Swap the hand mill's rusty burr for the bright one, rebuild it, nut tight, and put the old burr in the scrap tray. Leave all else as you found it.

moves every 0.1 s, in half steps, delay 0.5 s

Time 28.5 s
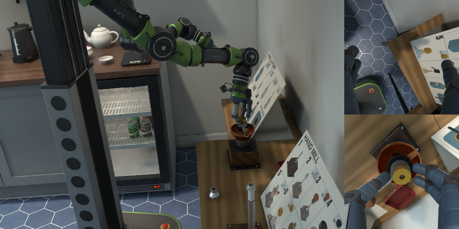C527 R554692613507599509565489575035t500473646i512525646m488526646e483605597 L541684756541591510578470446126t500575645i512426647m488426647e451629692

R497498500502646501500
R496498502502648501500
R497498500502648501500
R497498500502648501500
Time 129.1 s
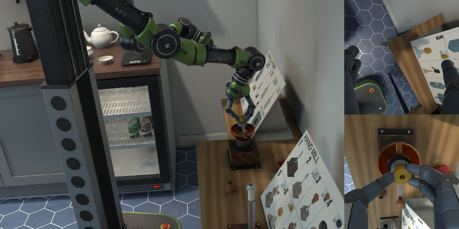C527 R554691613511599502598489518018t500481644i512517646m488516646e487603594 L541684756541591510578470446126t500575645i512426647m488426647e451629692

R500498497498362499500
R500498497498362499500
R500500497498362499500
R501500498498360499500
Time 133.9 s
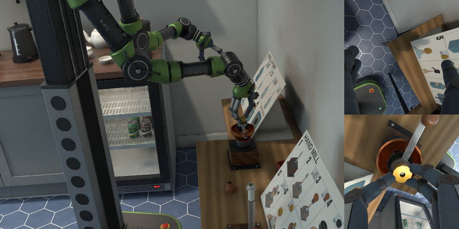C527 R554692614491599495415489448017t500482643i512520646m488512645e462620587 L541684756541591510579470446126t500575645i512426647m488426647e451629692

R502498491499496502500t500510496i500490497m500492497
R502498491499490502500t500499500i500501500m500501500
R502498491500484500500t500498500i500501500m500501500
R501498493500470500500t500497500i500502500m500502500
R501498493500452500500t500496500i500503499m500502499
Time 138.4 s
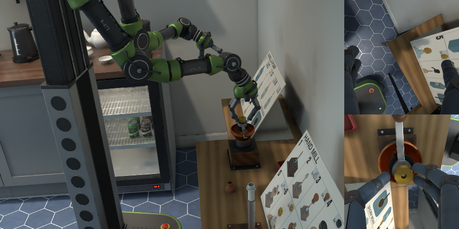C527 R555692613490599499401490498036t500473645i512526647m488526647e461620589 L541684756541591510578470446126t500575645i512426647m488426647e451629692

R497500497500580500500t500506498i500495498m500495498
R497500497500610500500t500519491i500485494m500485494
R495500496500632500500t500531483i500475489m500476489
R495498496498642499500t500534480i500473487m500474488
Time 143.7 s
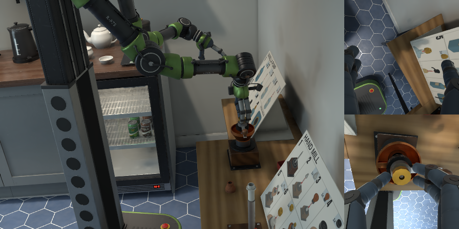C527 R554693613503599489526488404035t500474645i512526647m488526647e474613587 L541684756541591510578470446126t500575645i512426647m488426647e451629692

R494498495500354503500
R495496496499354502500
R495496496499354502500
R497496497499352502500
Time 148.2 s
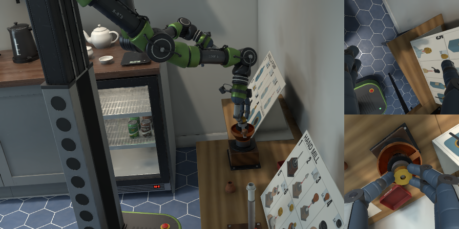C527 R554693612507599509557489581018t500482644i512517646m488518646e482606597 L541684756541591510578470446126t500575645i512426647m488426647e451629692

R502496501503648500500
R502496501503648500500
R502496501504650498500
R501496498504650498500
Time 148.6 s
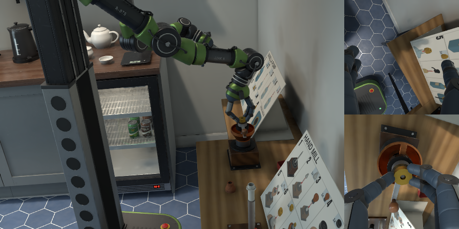C527 R553693613511599501598489516018t500482644i512517646m488518646e487602595 L541684756541591510578470446126t500575645i512426647m488426647e451629692

R501496498504650498500
R501496498504648498500
R503496497504648498500
R501496496503648497500
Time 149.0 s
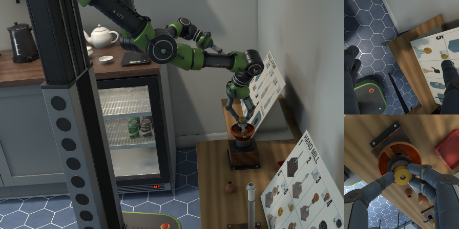C527 R554693613509599492580488441018t500482644i512517646m488518646e483607591 L541684756541591510578470446126t500575645i512426647m488426647e451629692

R501496496503648497500
R501496496501648496500
R501496496501642496500
R500496497501604496500
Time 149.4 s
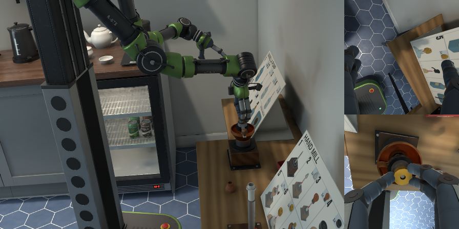C527 R554693613502599488522488403018t500482644i512517646m488518646e473614587 L541684756541591510579470446126t500575645i512426647m488426647e451629692

hold
hold
hold
hold
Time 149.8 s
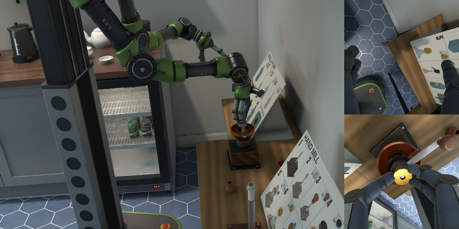C527 R555693613492599491437488423018t500481644i512517646m488517646e464619587 L541684756541591510579470446126t500575645i512426647m488426647e451629692

hold
R498496499501498498500t500524488i500480491m500480491
R498496499501494498500t500509497i500493498m500493498
R498496499500490500500t500499500i500501500m500501500
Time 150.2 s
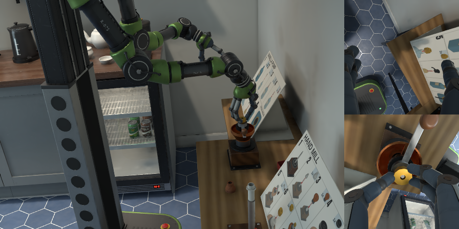C527 R555693613490599495410489458018t500482644i512517646m488518646e461620588 L541684755541591510578470446126t500575645i512426647m488426647e451629692

R498496499500484500500t500498500i500502500m500502500
R497498500500470500500t500497500i500503500m500503500
R496498499500450500500t500497500i500503500m500503500
R496498499500418500500t500494501i500506500m500506500
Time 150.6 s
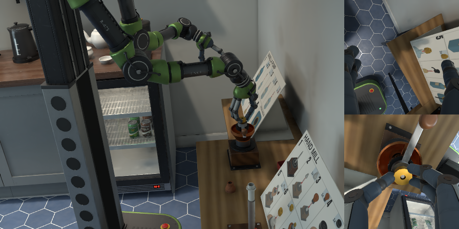C527 R555693613490599496410489458019t500482644i512517646m488518646e461620588 L541684756541591510578470446126t500575645i512426647m488426647e451629692

R496498499500388500500t500496501i500505500m500504500
R496498502503368500500i500503500
R496498502503358500500m500501500
R496498502503354500500
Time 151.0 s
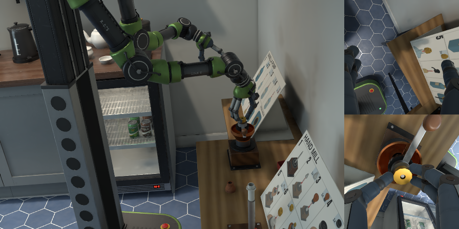C527 R555693613491599494415489448025t500478644i512521647m488521646e462620587 L541684756541591510578470446126t500575645i512426647m488426647e451629692

R496498502503352500500t500499500
R496498499503352500500
R496496499503354500500
R494496498502354501500
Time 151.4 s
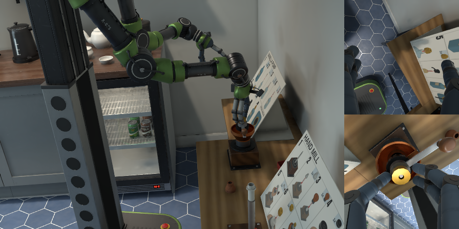C527 R554693613495599489458488410034t500474645i512525647m488525646e465619587 L541684756541591510578470446126t500575645i512426647m488426647e451629692

R494496498502354501500
R494496498500352503500
R494498498500352503500
R494496498500354503500
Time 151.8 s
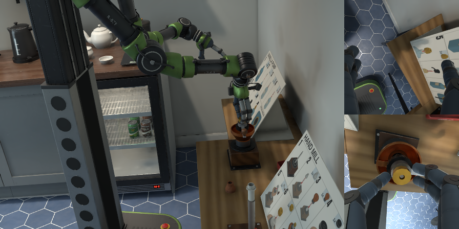C527 R554693613504599489536488407035t500473645i512525647m488525647e474613587 L541684756541591510578470446126t500575645i512426647m488426647e451629692

R494496495500354503500
R495496496499354502500
R497498495499352502500
R498498496499352502500
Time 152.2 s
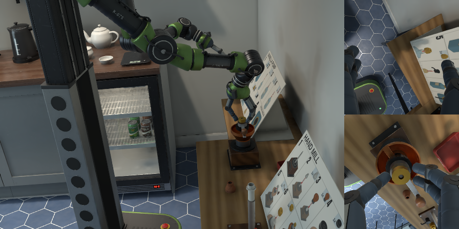C527 R554693613510599495587488452035t500473645i512525647m488525647e484606591 L541684756541591510578470446126t500575645i512426647m488426647e451629692

R498498496499352502500
R498498496499354502500
R498498496498354499500
R498498496498354499500
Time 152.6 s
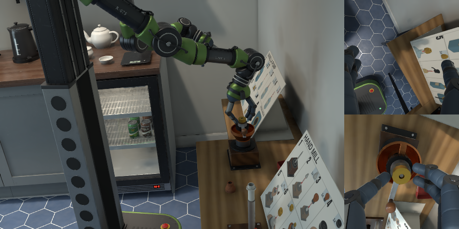C527 R554693613510599505592489539035t500473645i512525647m488525647e487602595 L541684756541591510578470446126t500575645i512426647m488426647e451629692

R497498497498352499500
R498496499498352499500
R498498499498352499500
R500498497498354499500
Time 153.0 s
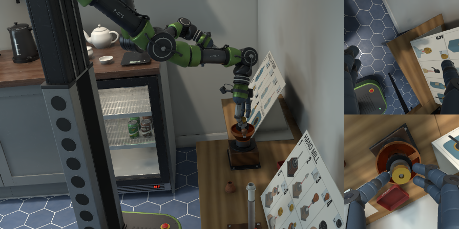C527 R554693613504599511536489593035t500473645i512525647m488525647e482606597 L541684756541591510578470446126t500575645i512426647m488426647e451629692

R500498497500354497500
R500498500500354497500
R500498500500360497500
R501498498499398494500
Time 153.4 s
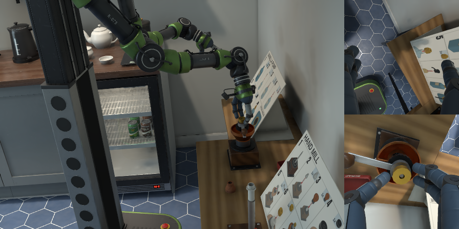C527 R554693613495599511458488590035t500473645i512525647m488525647e472614595 L541684756541591510578470446126t500575645i512426647m488426647e451629692

R503496497501442496500
R500498497500476497500
hold
hold
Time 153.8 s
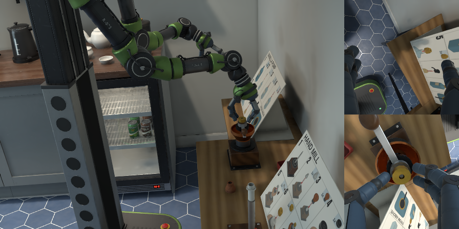C527 R554693613488599504406488532035t500473645i512525647m488526647e463619591 L541684756541591510578470446126t500575645i512426647m488426647e451629692

hold
R497498497500502500500t500504500i500496500m500496500
R497498497500506500500i500495500m500495500
R497498497500510500500t500504500i500495500
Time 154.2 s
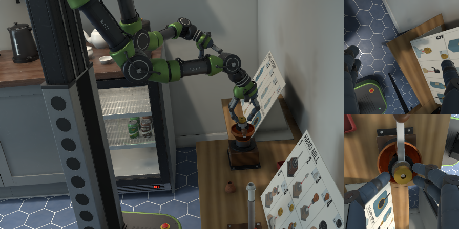C527 R555693613490599500401490498035t500473645i512525647m488525647e461620589 L541684756541591510578470446126t500575645i512426647m488426647e451629692

R498498499500518500500t500504500i500495500m500495500
R498498499500532500500t500504500i500495500m500495500
R497498497500550500500t500504500i500495500m500495500
R497498497500580500500t500500501i500499500m500499500
R497498497500610500500t500513495i500490496m500489496
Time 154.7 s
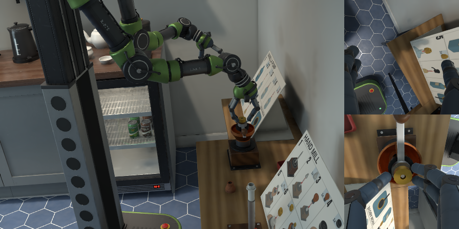C527 R555693613490599500401490499030t500476645i512523647m488523647e461620589 L541684756541591510578470446126t500575645i512426647m488426647e451629692

R497500495500632500500t500526487i500480491m500480491
R497500495498642499500t500535479i500473487m500473487
R495498496498646499500t500533481
R494496498498648499500m500473488
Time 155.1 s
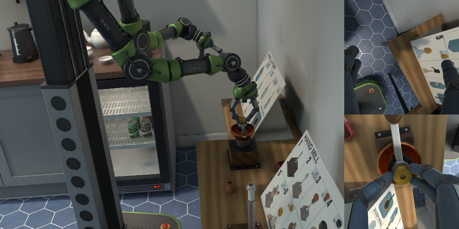C527 R555693613489599501401489510023t500479645i512519647m488520647e461620590 L541684756541591510578470446126t500575645i512426647m488426647e451629692

R494496498498648499500
R494496498497648500500i500473487m500473487
R496496499499648502500
R494496501499648502500
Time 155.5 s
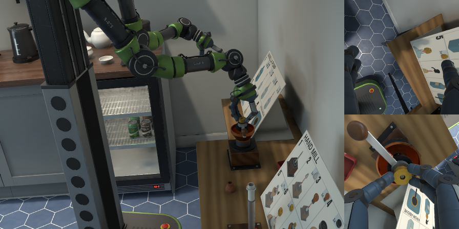C527 R554693613491599507423488562019t500481644i512517646m488518646e466617593 L541684756541591510579470446126t500575645i512426647m488426647e451629692

R494496501499648502500
R496496502499648502500
R496496502500648503500
R496496502502648501500
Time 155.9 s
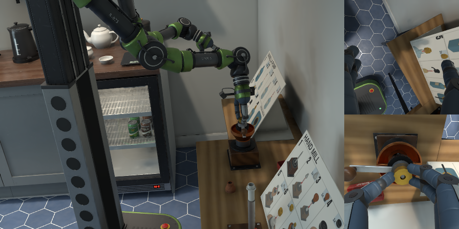C527 R554693612501599512501488599018t500482644i512517646m488518646e475611596 L541684755541591510578470446126t500575645i512426647m488426647e451629692

R497496500502648501500
R499496502502648501500
R499496502503648500500
R499496502503648500500
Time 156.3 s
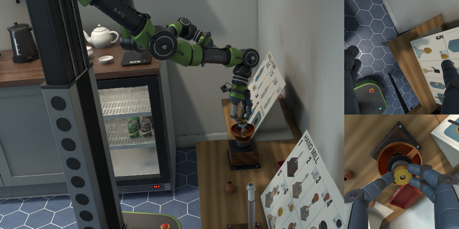C527 R554693613509599507572489568018t500482644i512517646m488518646e484604597 L541684756541591510578470446126t500575645i512426647m488426647e451629692

R500496500503648500500
R502496501503650500500
R502496501504650498500
R501496498504650498500
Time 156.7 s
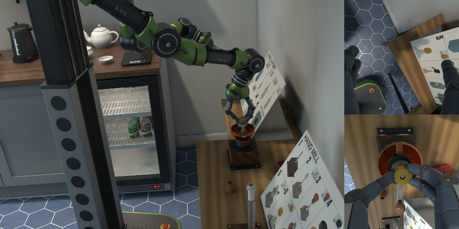C527 R554693613511599499599489506018t500482644i512517646m488518646e487602594 L541684756541591510578470446126t500575645i512426647m488426647e451629692

R501496498504648498500
R501496498504648498500
R503496497503648497500
R501496496501648496500
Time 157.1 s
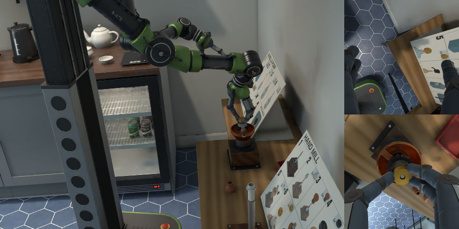C527 R554693613507599490566488426018t500481644i512517646m488517646e481609590 L541684756541591510579470446126t500575645i512426647m488426647e451629692

R501496496501648496500
R501496496501640496500
R500496497502604494500
R500496497502562494500
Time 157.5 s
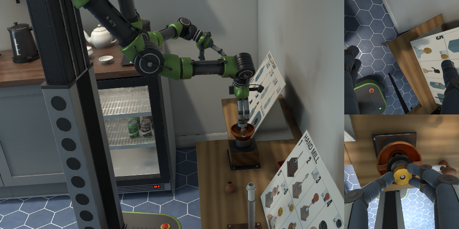C527 R554693613498599488493488401018t500481644i512517646m488517646e471616587 L541684756541591510579470446126t500575645i512426647m488426647e451629692

hold
hold
hold
hold
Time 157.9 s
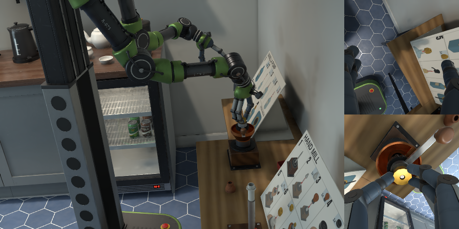C527 R554693613490599492424487436018t500481644i512516646m488517646e463620587 L541684756541591510579470446126t500575645i512426647m488426647e451629692

R498496499500496500500t500527487i500479491m500478491
R498496499500492500500t500511496i500491497m500491497
R498496499500488500500t500499500i500501500m500501500
R498496499501482498500t500498500i500502500m500502500
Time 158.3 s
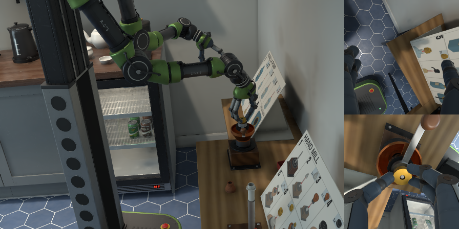C527 R555693613490599496409489459018t500481644i512516646m488517646e461621588 L541684755541591510578470446126t500575645i512426647m488426647e451629692

R498498499501470498500t500497500i500503500m500503500
R497498500500452500500t500497500i500503500m500503500
R497498500500420500500t500495501i500506500m500506500
R496498502500388500500m500505500
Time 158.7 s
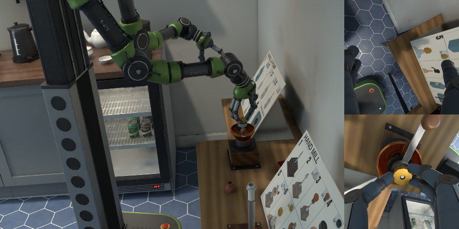C527 R555693613490599495410489457020t500480644i512517646m488518646e461620588 L541684756541591510578470446126t500575645i512426647m488426647e451629692

R494498501501368498500t500498501
R494498501503358500500t500499500
R496498502503354500500
R496498502503352500500
